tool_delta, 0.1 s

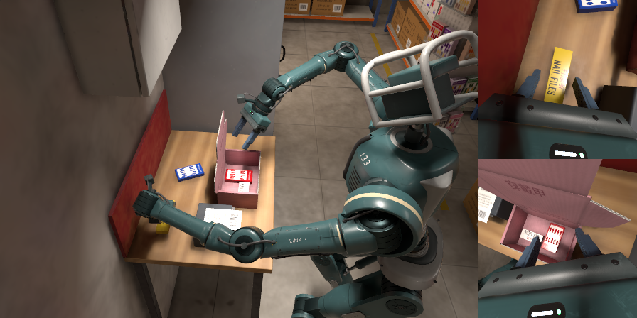R 14 831 1001, -51 82 -25, -44 1 90, 68. L -238 949 771, 2 84 55, 100 -1 -3, 64. Base. Camera 988, 1 68 73, 100 -1 0

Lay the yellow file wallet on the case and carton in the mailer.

R500500500 L497502515499500501500 B500500500
